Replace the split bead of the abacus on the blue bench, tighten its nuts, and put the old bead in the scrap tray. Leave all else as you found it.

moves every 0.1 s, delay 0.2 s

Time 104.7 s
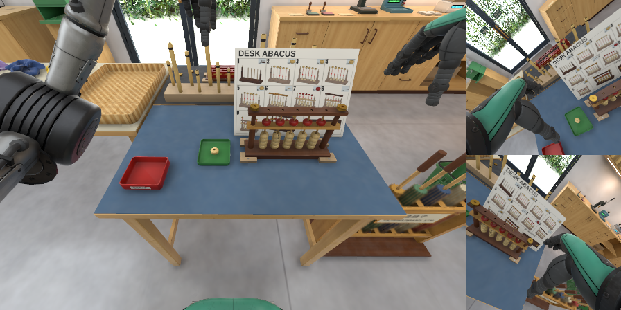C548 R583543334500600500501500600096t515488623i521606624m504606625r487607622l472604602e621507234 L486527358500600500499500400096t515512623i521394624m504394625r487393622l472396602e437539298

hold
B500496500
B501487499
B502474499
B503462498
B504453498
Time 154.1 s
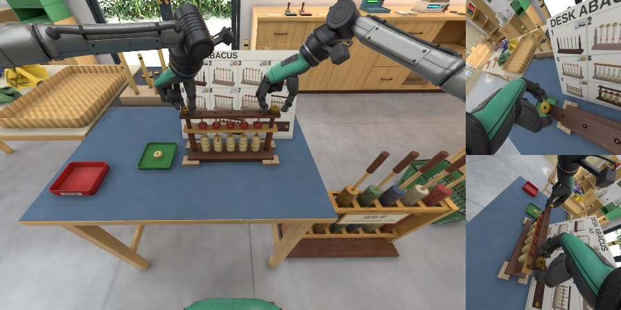C548 R527573361502600501404502528036t515521625i524572625m506572626r490541559l478540554e592537288 L466573359500600500568499426035t515477624i523428626m507427625r490459560l478460555e415520291

R499500500500550501500t500501500r500500502l500500502e510483491 L499499500500550499500r500500502
R499500500500551501500r500500502l500500502e501489499 L499499500501551499500r500500502l500500502
R499499500500552500500 L499499501501551499500
R499500501500552500500 L498500501500551499500r500501501e486512490
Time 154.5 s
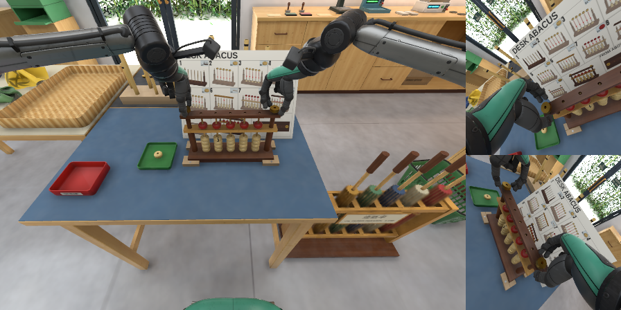C548 R527573361501600500447500585036t515522625i524572625m507572626r490541565l479539559e601532282 L466572359500600499501499400035t515478624i523428626m507428625r490459564l478460557e399523283

R499499502500551499500 L499499502500550499500r500501501l501500501
R500499501500550499500 L499499501500550499500
R500500500500551499500 L499500500500551499500
R500500501499552499500e455494522 L500500501500552499500l500501501
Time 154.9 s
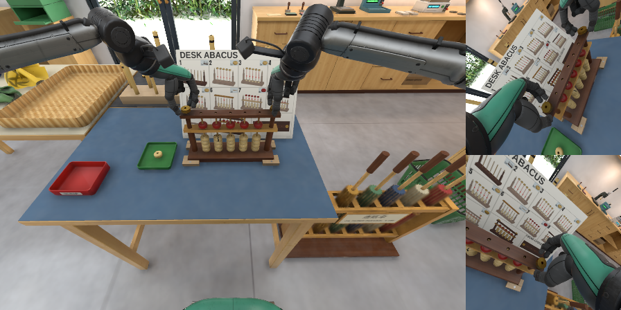C548 R527573361500600500517500599035t515522625i524572625m507572626r490541566l479539560e595529286 L466572359499600499434499425035t515478624i523428626m507428625r490460566l479460559e393528279

R500501501499554499500 L501500501499553499500
R500501500498555499500e447488516 L501500500499554499500e544504529
R499501499498547499500e452483510 L501500499499547499500
R500498499499535498500e460483506 L501499498499536500500
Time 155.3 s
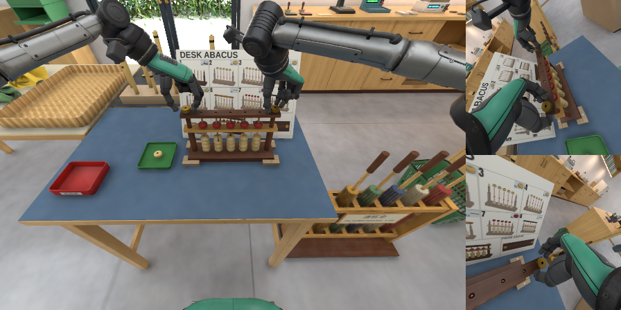C548 R527573362499600500580500560035t515522625i524572625m507572626r490541566l479539560e578527294 L466572359499600500400499491035t515478624i523428626m507428625r490460566l479461560e402534286

R500498499499520499500 L501499498499520500500
R500498499
R500500499500501500500 L500499499500501501500
hold
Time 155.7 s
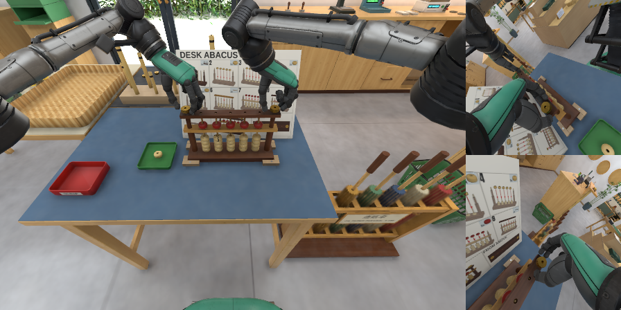C548 R527573362500600499598500521035t515522625i524572625m507572626r490541566l479539560e563522297 L466572359501600499406501534035t515478624i523428626m507428625r490460566l478461560e417533294

hold
L500500500
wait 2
Rt500503500i500497500m500497500 Lt500499500i500503500m500502500
R501500500t500505500i500494500m500494500 L500501500t500496500i500506500m500505500
R502501500t500505500m500494500 L500501500500499500500
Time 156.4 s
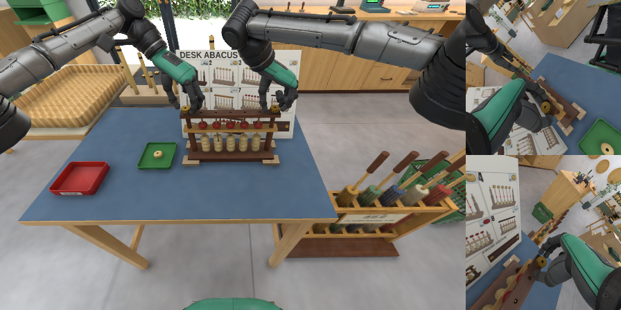C548 R527573361500600499598500521035t515522625i524572625m507572626r490541566l479539560e563522297 L466572359500600499406500534035t515478624i523428626m507428625r490460566l478461560e417533294

R501501499500499500500t500505500i499494500m500494500 L500501500t500496500i500506500m500505500
R500500499t500505500i499494500m500499500 L500500499500499500500t500497500i500506500m500505500
R500499500500499500500t500505500i500494500 L500500499500499500500t500497500i500506500m500505500
R500499500500498500500t500502499i500498499m500496498 L500500500500497500500t500496500i500500499m500505500
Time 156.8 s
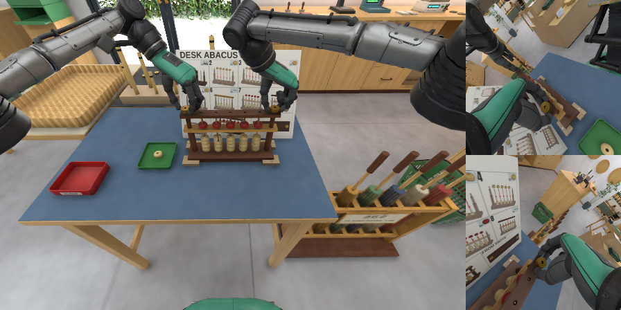C548 R527573361500600499598500522023t515528625i524566626m507566626r490541566l479539560e563522297 L466572359500600499406500533025t515474624i523434626m507433625r490460566l478461560e417533294

R500500500500489500500t500508497i499496498m499493497r500500499l500500498 L499500500500489500500t501496499i500504499m500502499l500500499
R500500499500477500500t501512496i499494498m499492497r500500497l501500497 L499500500500478500500t501489497i499507498m499504498r500500497l501500498
R500499499500463500500 L498500500500464500500t502485496i499509498m499506497l501500497
R500499498500453501500t500512497r500500497l501501497 L498500500501452501500t502485496i498510497m499507497r500500497
